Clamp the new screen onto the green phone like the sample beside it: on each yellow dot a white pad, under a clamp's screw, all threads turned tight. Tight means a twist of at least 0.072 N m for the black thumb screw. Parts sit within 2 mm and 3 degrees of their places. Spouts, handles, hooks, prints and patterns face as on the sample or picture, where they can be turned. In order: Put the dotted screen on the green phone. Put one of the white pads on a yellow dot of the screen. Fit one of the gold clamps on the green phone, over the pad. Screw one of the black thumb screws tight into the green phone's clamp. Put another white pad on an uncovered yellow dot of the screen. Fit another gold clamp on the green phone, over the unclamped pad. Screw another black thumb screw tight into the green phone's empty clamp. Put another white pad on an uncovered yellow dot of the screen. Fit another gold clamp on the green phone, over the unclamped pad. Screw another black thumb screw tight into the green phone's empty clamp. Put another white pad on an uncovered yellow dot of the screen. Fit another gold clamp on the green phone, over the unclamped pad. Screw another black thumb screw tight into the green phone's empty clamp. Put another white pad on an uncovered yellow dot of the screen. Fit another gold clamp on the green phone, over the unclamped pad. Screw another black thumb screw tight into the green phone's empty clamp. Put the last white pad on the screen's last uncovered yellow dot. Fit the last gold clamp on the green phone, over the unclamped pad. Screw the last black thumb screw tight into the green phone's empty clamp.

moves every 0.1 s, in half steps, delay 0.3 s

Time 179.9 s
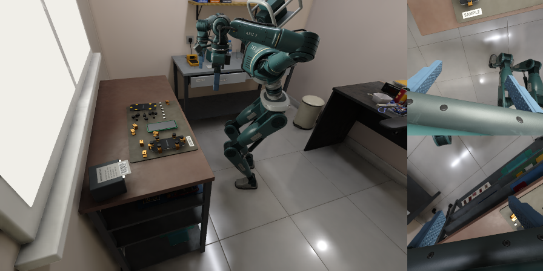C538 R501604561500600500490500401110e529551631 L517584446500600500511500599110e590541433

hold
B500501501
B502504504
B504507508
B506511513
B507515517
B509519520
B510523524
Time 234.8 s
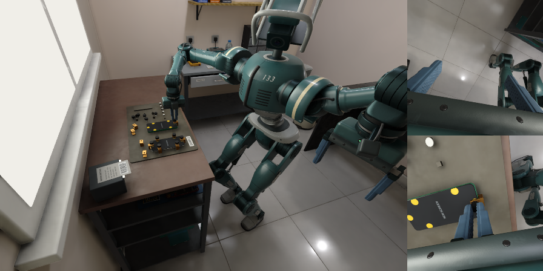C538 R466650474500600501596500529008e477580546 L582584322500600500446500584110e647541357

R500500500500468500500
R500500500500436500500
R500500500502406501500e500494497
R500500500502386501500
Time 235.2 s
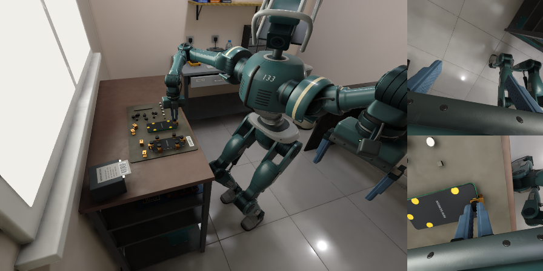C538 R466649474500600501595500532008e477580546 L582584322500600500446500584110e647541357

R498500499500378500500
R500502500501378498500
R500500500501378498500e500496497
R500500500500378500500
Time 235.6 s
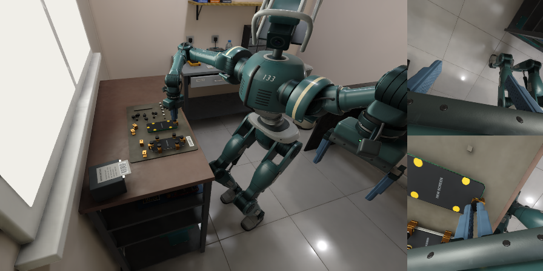C538 R466649474499600501550500587008e477580546 L582584322500600500446500584110e647541357

R500500500500378500500
R500500500500376500500e500498497
R500500500500378500500
R500500500500378500500
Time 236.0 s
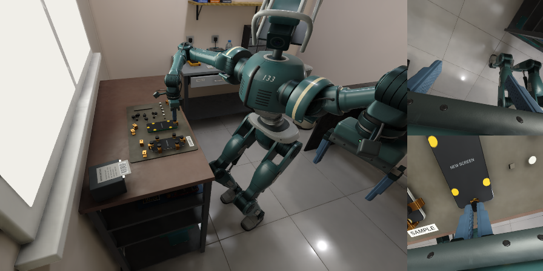C538 R466649474500600501464499593008e477579546 L582584322500600500446500584110e647541357

R500502500500376500500e500498497
R500502500503376500500
R500500500503376500500
R500500500501376498500
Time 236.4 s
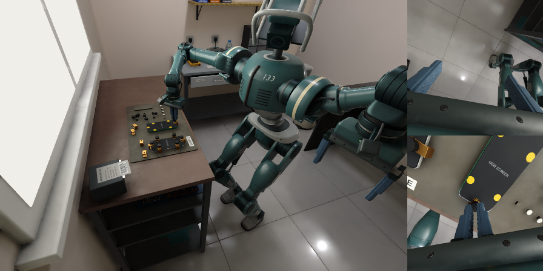C538 R466649474500600501405500531008e477579546 L582584322500600500446500584110e647541357

R500500500498378499500e502494501
R500500500500378500500
R500500500500376500500
R500502500501378498500
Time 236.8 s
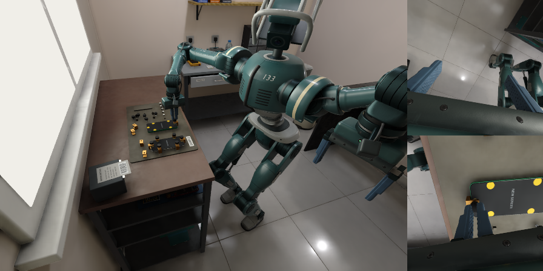C538 R466649474500600501417501444008e477579546 L582584322500600500446500584110e647541357

R499500502501378498500
R500500500500378500500e501494498
R500500500500378500500
R500498500501380498500
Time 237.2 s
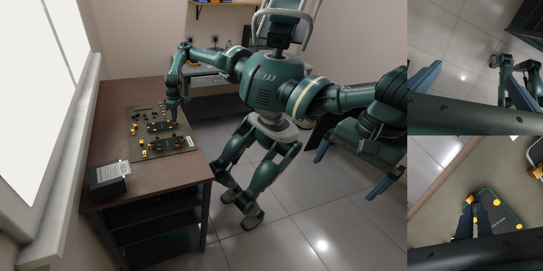C538 R466649474500600501492501400008e477579546 L582584322500600500446500584110e647540357

R500498500501394498500
R500504500500416500500
R500514503500450500500
R503524505
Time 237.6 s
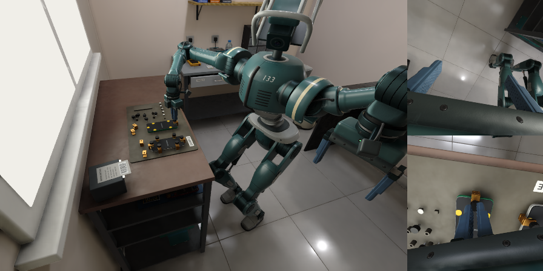C538 R466649474500600501571501429008e477578546 L582584322500600500446500584110e647541357

R502528507
R504534508501506498500
R504536508501534498500e498502496
R504536508503566497500
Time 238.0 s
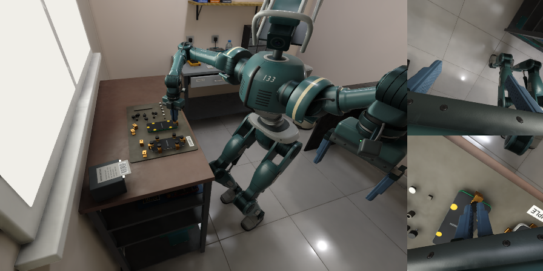C538 R467650474499600501589501454008e477579546 L582584322500600500446500584110e647541357

R504536508503596497500
R504536508503616497500
R504536508503624497500
R504536508501626496500
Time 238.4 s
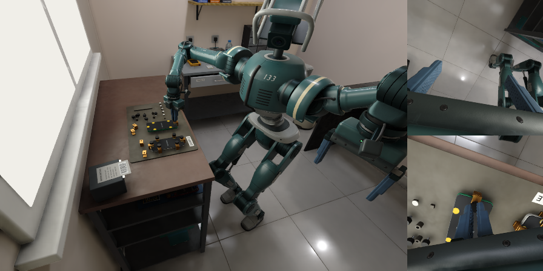C538 R466650474499600500571501429008e477578546 L583584322500600500446499584110e647541357

R504536508500626497500e498506499 Le499500502
R504538508501626498500e497506495
R504538508503626497500e497510495
R502538507501624496500e498508499
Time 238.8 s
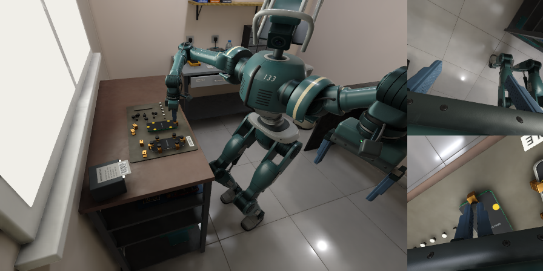C538 R466650474499600500491500400008e477580546 L583584322500600500446499584110e647541357

R502538507500626497500
R502538507500626497500
R502538507501626498500
R502538507501628498500
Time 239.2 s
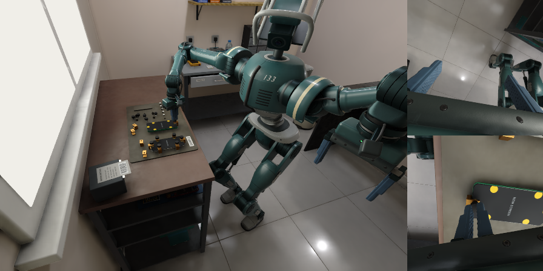C538 R467650474499600501417500445008e477579546 L583584322500600500446499584110e647541357

R502538507501628498500e497510497
R502538507500626497500e497508497
R502538507501626496500e497508497
R501538506501626496500e498510496
